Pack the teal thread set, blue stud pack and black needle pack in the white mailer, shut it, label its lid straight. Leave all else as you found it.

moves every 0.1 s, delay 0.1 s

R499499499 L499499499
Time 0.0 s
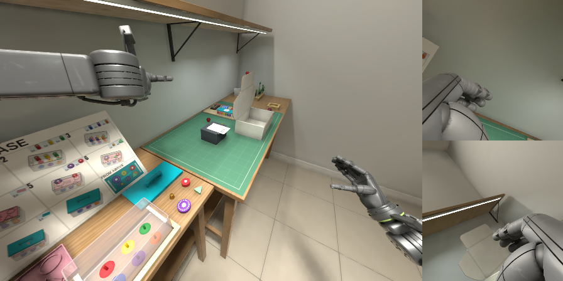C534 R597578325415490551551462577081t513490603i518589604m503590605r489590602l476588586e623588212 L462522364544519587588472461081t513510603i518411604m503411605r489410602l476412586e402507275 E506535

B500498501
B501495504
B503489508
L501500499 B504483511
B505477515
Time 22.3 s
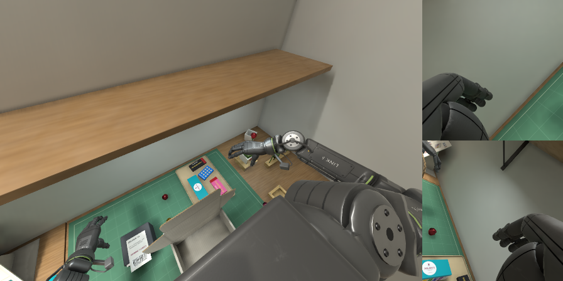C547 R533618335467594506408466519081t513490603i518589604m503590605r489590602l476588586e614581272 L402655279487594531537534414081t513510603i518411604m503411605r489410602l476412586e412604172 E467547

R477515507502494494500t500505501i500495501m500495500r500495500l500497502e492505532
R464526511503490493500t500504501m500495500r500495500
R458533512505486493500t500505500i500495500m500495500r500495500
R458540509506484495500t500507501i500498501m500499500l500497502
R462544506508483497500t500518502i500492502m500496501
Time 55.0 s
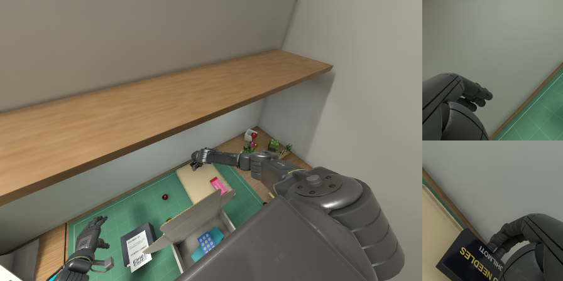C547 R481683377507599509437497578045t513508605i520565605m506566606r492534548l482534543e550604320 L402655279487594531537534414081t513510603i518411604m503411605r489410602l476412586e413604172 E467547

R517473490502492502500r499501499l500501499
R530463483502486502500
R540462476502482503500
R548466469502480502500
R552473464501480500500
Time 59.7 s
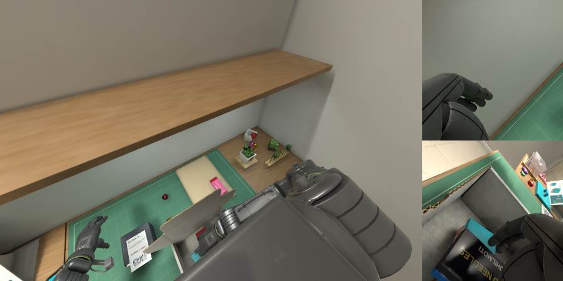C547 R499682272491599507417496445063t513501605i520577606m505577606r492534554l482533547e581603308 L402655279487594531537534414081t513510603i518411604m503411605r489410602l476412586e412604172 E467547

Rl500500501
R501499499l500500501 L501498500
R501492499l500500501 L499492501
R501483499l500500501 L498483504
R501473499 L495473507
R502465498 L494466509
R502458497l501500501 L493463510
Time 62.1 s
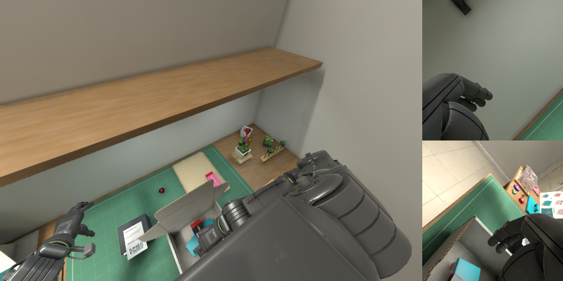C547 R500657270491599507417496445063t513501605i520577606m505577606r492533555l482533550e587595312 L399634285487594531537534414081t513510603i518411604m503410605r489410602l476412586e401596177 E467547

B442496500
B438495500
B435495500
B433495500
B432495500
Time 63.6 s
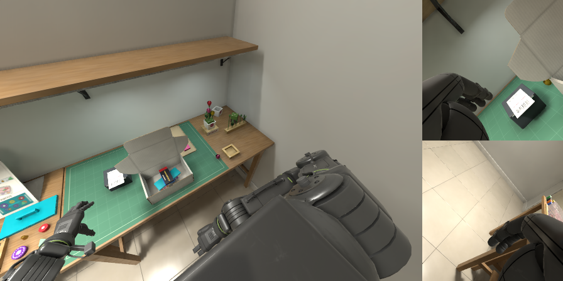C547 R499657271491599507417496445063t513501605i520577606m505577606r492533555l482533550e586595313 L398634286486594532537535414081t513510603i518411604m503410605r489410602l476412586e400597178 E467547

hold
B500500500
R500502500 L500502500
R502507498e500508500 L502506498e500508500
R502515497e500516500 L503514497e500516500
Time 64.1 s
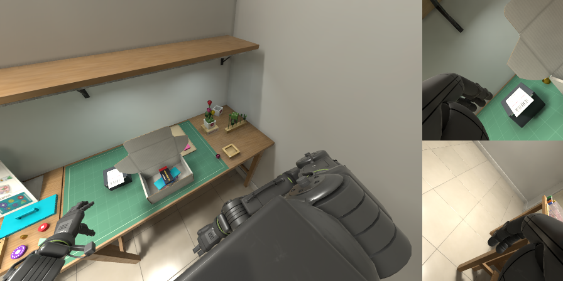C547 R500658270491599507417496445063t513501605i520577606m505577606r492533555l482533550e587595311 L398634285487594531537534414081t513510603i518411604m503410605r489410602l476412586e402596176 E467547

R501522499e500523500 L501522499e500523500
R500528500e499526500 L500529500e502527500
R500531501e499527499 L500531500e502528500
R500529500e500527499 L501528500e501527500
R501525499e500526500 L501525499e500525500
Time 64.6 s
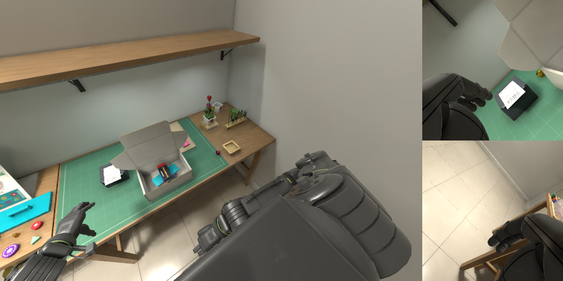C547 R500659271491599507417496445063t513501605i520577606m505577606r492533555l482533550e587594311 L398636285487594531537534414081t513510603i518411604m503411605r489410602l476412586e403596176 E467547

R501524498e500525500 L501523499e500525500
R501524499e500524500 L501523499e500524500
R501523499e500524500 L501523499e500524500
R501524500e500524500 L500524499e500524500
R501524500e500524500 L500524499e500524500
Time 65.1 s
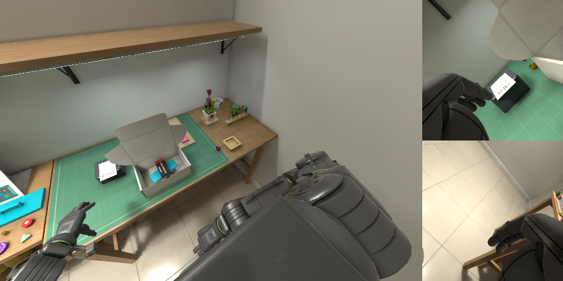C547 R500659271491599507417496445063t513501605i520577606m505577606r492533555l482533550e587594311 L398636285487594531537534414081t513510603i518411604m503410605r489410602l476412586e402596177 E467547

R500524499e500524500 L501523499e500524500
R500522499e500524500 L501522499e500524500
R501519499e500523501 L501519499e498523500
R501514499e501519502 L501514500e497518500
hold
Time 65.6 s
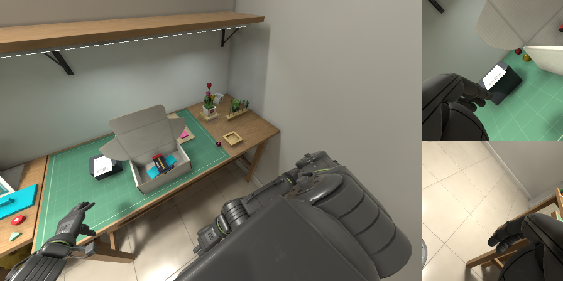C547 R500659271491599507417496445063t513501605i520577606m505577606r492533555l482533550e587595311 L398635285487594531537534414081t513510603i518411604m503410605r489410602l476412586e402597176 E467547

hold
L500500499
hold
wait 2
R497498510498504502500t500502500i500498500m500497500 L498494504502501499500t500497501i500503501m500503500r500503500l500502501
R493496521496509504500t500508500i500492500m500491500 L495488509504503498500t500492501i500509501m500509500r500509500l500506503
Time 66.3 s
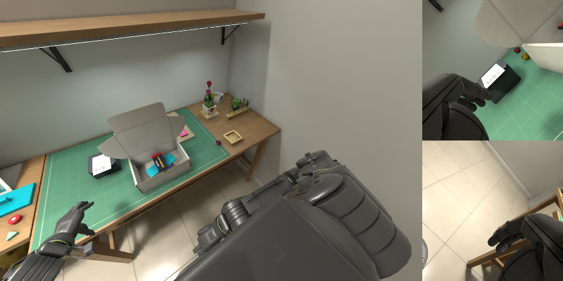C547 R500657271491599507417496445063t513501605i520577606m505577606r492533555l482533550e587595311 L398634285487594531537534414081t513510603i518411604m503410605r489410602l476412586e402596177 E467547

R490494533494514506500t500511500i500489500m500488500 L491480515507504498500t500488501i500512501m500512500r500512500l500508504
R488492539493516507500t500510500i500489500m500488500 L489475519509505497500t500488500i500512500m500512500r500512500
R487491543492518507500t500510500i500489500 L488472523510506496500t500489500i500510500m500512500r500512500l500506503
R487490543492519508500t500509500i500495500m500494500 L487471525510507495500t500489500i500511500m500512500r500512500l500509502
R487489543492520508500t500503500i500495500 L487471526509507495500t500487500i500511500m500512500r500512500l501513502
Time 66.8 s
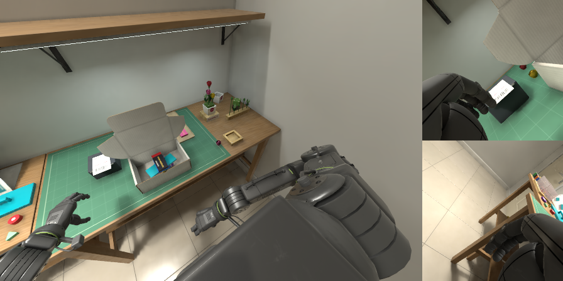C547 R495655284484599500408485463037t513513605i520564606m505563606r492533555l482533550e589589314 L394626293493591541533541415057t513496605i518426606m503426605r490425602l476421590e398593180 E467547

R488488543492519507500t500504500 L488471527509506495500t500488500i500511500m500512500r500511500l500511501
R488487543492519507500t500503499i500496499m500497499 L489471528508506495500t500497500i500502500m500501500r500506500l500508500
R489486543492520507500t500502500i500499500m500499500 L489472529508505495500t501486497i500508498m500504499r500504500l500507500
R489484543492520506500 L490473531506505495500t500498500i500503500m500502500l500502500
R490482542493520505500 L492475532505504495500t500493498i500506499m500504499l500502500
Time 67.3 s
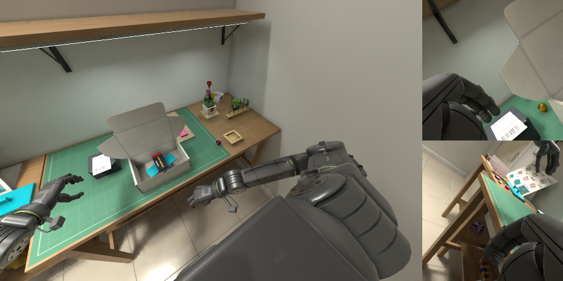C547 R489649304472596494404472495025t513520604i520558605m505558605r492533555l482533550e592586314 L389613306505585553529549418031t513482604i518439605m503437605r490439602l477437592e391589189 E467547

R491480542493520505500 L494476534503504495500t501483495i500511498m500507499
R493479541493521504500 L496478535501503495500t500502500i500499500m500501500
R495476541493521504500 L498478536500503495500t499507502
R497475541492520503500 L500479536499502495500
R498473542492520504500 L502479536498501495500
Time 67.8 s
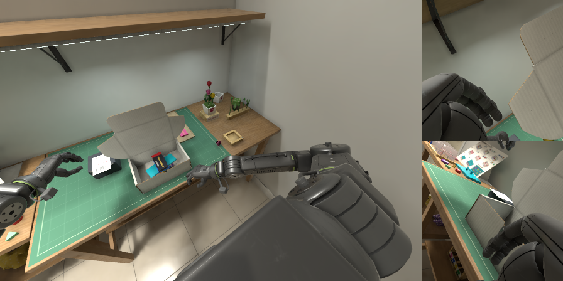C547 R484640323463593492410467529026t513520605i520558606m505559606r492533555l482533550e593586313 L386602322515582555528550418019t513475603i518444605m503442605r490440602l477438592e388586204 E467547

R500472543491520504500 L504479536498500496500
R502471544490519504500 L508479536497499496500
R504470545490519504500 L511479535496497496500
R507469546490519504500 L516479533496496497500
R508468546489518505500 L520479530495495497500
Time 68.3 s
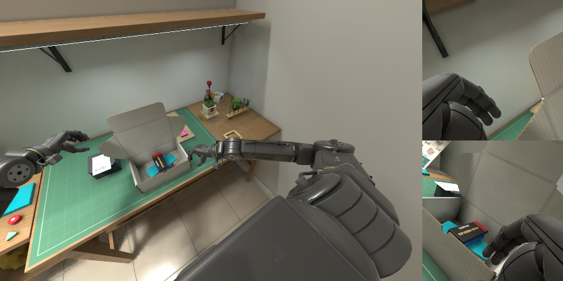C547 R484629341457590491424469557026t513520605i520558606m505559606r492533555l482533550e593584314 L388594337521583552531545416026t512480604i518441605m503442605r490440602l477438592e389584223 E467547

R506468548488517506500 L524479528495494498500
R503470550487517506500 L527479526494494498500
R498473552487516506500 L528479525494494499500
R493476554486516507500 L529479524494493499500
R488478556486515507500 L530479523495493499500
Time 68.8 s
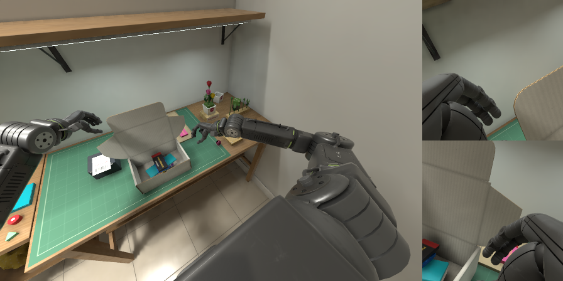C547 R486615363447584487445477580026t513520605i520558606m505559606r492533555l482533550e589581319 L398585350521586547539536416026t512480604i518441605m503442605r490440602l477438592e393580240 E467547

R484481557486514507500 L531480522495493499500e517481536
R480484557487512508500 L530481520495493499500
R478487555487511508500 L528482518494493499500
R479490546489510507500 L523485514495494499500
R482492535491508505500 L518488510497496499500
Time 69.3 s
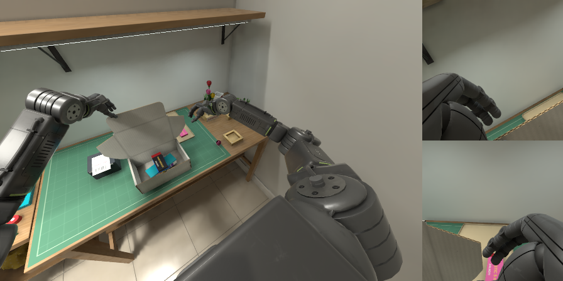C547 R478605391433572481467494594026t513520605i520558606m505559606r492533555l482533550e571585327 L412576362517590540550527418026t512480604i518441605m503442605r490440602l477438592e401572256 E467547

R489495520 L510493504
L504496500
L501498498500500500500
R499500498
hold
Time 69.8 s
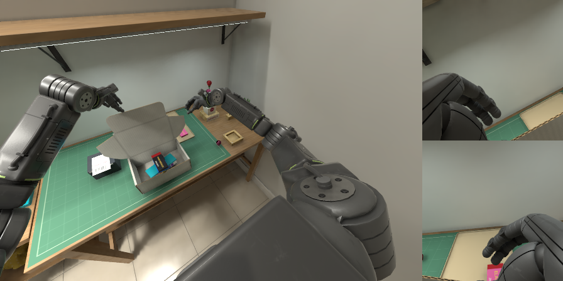C547 R473603401429567480473501596026t513520605i520558606m505559606r492533555l482533550e561585331 L417573365516591538553524419026t512480604i518441605m503442605r490440602l477438592e405569261 E467547

hold
hold
hold
R499499497 L499499497
hold
hold
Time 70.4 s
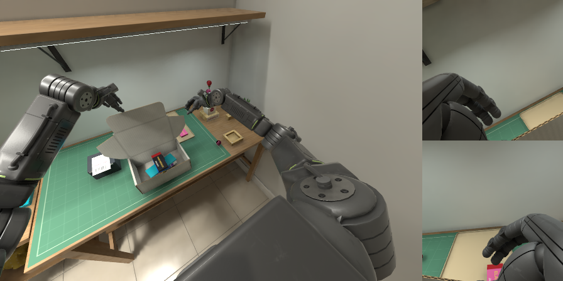C547 R473603401429567480474500596026t513520605i520558606m505559606r492533555l482533550e561585331 L417573365516591538553524419026t512480604i518441605m503442605r490440602l477438592e405569261 E467547

hold
L501509500t500499500i500501500m500501500r500501500l500502500
L502517502499500500500t501494499
L504523503t500499500r500501500
L504523503
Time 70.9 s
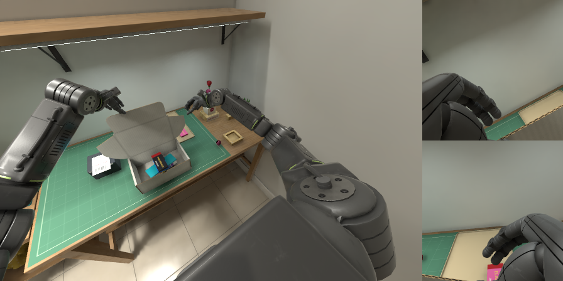C547 R473603401429567480474500596026t513520605i520558606m505559606r492533555l482533550e561585331 L418577365516591537553523419023t513478604i518442605m503442605r490441602l477440592e406571261 E467547

L505521502
L505518501t500501500
L503511500
hold
L500501498
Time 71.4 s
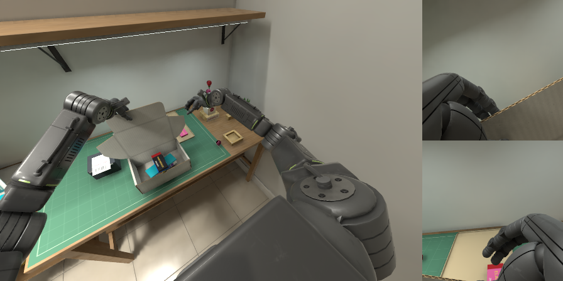C547 R473603401429567480474500596026t513520605i520558606m505559606r492533555l482533550e561585331 L419585367516592537553523419024t512479604i518442605m503443605r490442602l477440592e408575261 E467547

Lt500498500i500502500m500502500r500503500l500503500
Lt500495500i500504500m500504500r500505500l500505500
L500499498m500504500r500505500l500505500
Lt500496500i500504500m500504500r500505500l500506500
Lt500496500i500504500m500504500r500505500l500506500
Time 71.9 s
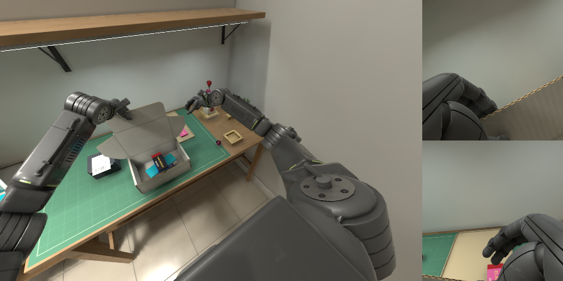C547 R473603401429567480474500596026t513520605i520558606m505559606r492533555l482533550e561585331 L419585367516592537553523419016t512475604i518446605m503446605r490446602l477445592e408575261 E467547

Lt500496500i500504500m500504500r500505500l500506500
Lt500496500i500504500m500504500r500505500l500506500
Lt500496500i500504500m500504500r500505500l500506500
Lt500496500i500504500m500505500r500505500
Lt500496500i500505500m500505500r500505500
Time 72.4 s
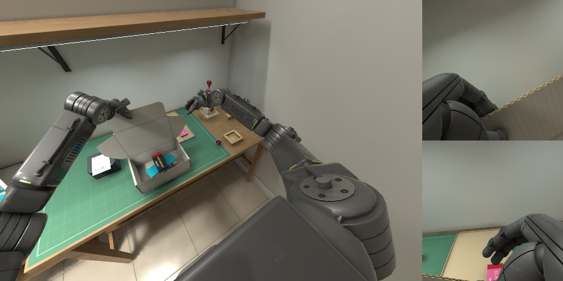C547 R473603401429567480474500596026t513520605i520558606m505559606r492533555l482533550e561585331 L419585367516592537553523419005t513470604i518452605m503452605r490454602l476454592e408575261 E467547

Lt500498500i500505500m500505500
Lm500502500l501501499
Lt501491497i500503498m500501499r500502499l501502499
Lt502482493i499506497m500502498r500503499
L500500498501500500500t503477490i499508496m500504498l500501500
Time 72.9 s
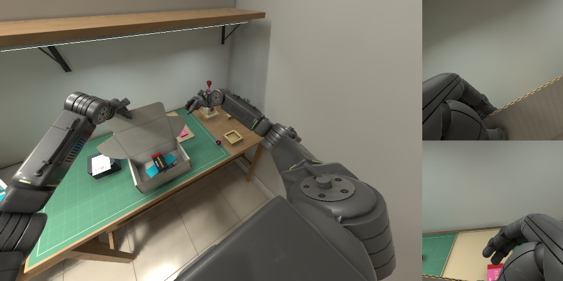C547 R473603401429567480474500596026t513520605i520558606m505559606r492533555l482533550e561585331 L419585367516592537553523418000t513468605i518456605m503456605r489457603l477456592e408575261 E467547

L501500496504500502500t502479491m500504498r501504498
L503500492509500505500i500510496m501505498r501505498
L505501489514500509500l501502499
L507502487517500511500r501504498
L508503486518500512500r501504498
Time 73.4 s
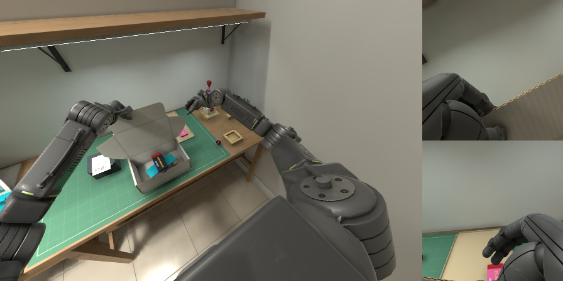C547 R473603401429567480474500596026t513520605i520558606m505559606r492533555l482533550e561585331 L420586365510588547550537422000t513467604i519455605m504456605r489458603l477456592e406579257 E467547

L508504487519500512500e498525480
L508505487519500512500e500525480
L508506488519500512500
L508508488519500512500
L508511488520500512500
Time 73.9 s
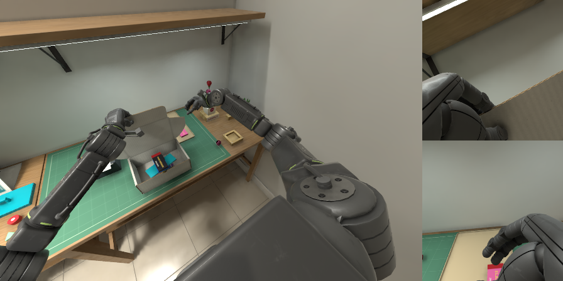C547 R473603401429567480474500596026t513520605i520558606m505559606r492533555l482533550e561585331 L423586360495571570540566437000t514467604i519455605m504457605r489458602l477456592e405590248 E467547

L508513487520500512500
L508516487519499512500
L508519488518499511500e522533480
L507523489516499510500t500485494i498509496m500504498r501503499l500501500
L506524490513500507500t500496499i499503499m500502499r500502499l500501500
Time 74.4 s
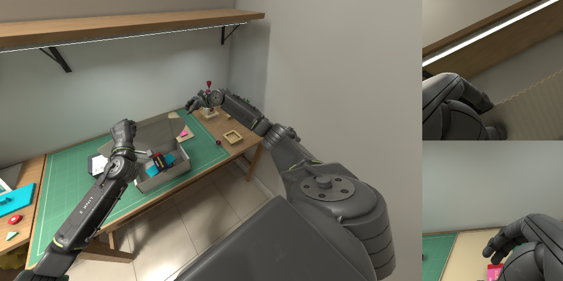C547 R473603401429567480474500596026t513520605i520558606m505559606r492533555l482533550e560585332 L427590355484546587526588459000t514465604i519454606m504456605r489457603l477455592e411605239 E467547

L505522493509500505500t500502501i500499500m500501500r500501499l500500499
L503518495506500503500t500502500m500500499r500500499l500499500
L502515496504500502500t501500500i501500500m500501500r501502499l500500499
L502512497503500502500t501500499i500499500m500501499r501502499l500499500
L502511497503500501500t500502500i500498500m500499500r501500499l500498500
